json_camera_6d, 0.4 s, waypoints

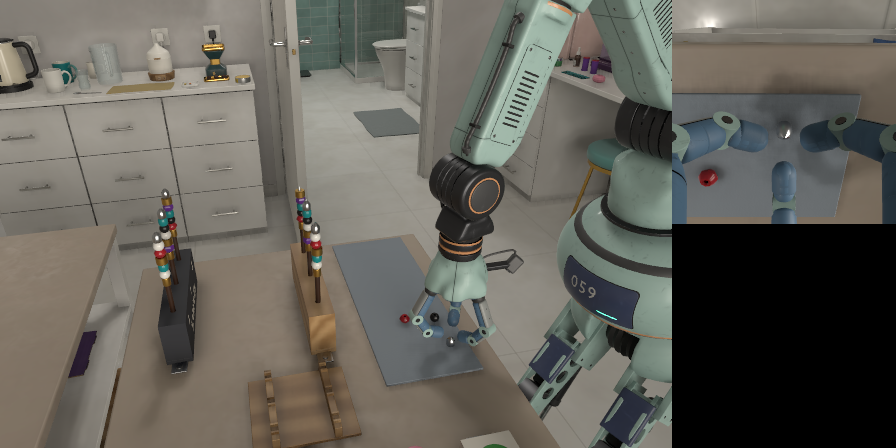R 178 169 803, 3 88 48, -31 46 -83, 26, tips 0 -21 132, 18 11 132, -18 10 133. Base. Camera 562, -3 -88 -48
{"arm": {"position": [0.178, 0.169, 0.803], "rotation": [0.951, 0.124, -0.283, -0.308, 0.462, -0.832], "gripper": 0.026, "thumb": [0.000, -0.021, 0.132], "index": [0.018, 0.011, 0.132], "middle": [-0.018, 0.010, 0.133]}, "base": [0.000, 0.000, 0.000]}

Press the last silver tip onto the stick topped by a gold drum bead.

{"arm": {"position": [0.179, 0.187, 0.814], "rotation": [0.951, 0.124, -0.283, -0.307, 0.462, -0.832], "gripper": 0.026, "thumb": [0.000, -0.021, 0.132], "index": [0.019, 0.010, 0.132], "middle": [-0.018, 0.011, 0.132]}, "base": [0.000, 0.000, 0.000]}
